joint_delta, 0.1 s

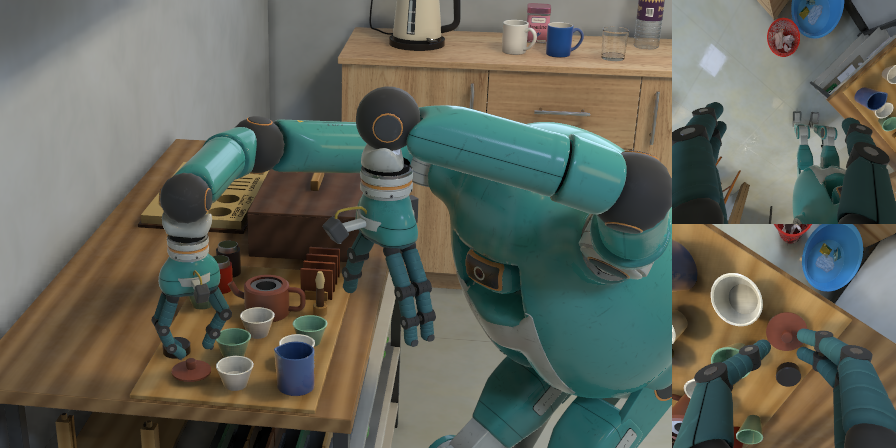R joints 126 45 -79 66 98 -93 56, 635 -99 67, 1 0 -100, 99 -13 1, 29, tips 0 -24 145, 12 22 147, -12 22 147. L joints 159 73 -103 77 -60 105 -55, 547 275 273, 0 0 -100, 0 -100 0, 126, tips 0 75 145, 12 -74 147, -12 -74 147. Torso joints 310. Base. Camera 1206 1230 876, -48 -78 -39, -85 53 0

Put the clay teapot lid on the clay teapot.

R482498499506489516502490t500504500i500495500m500494500 B500500500
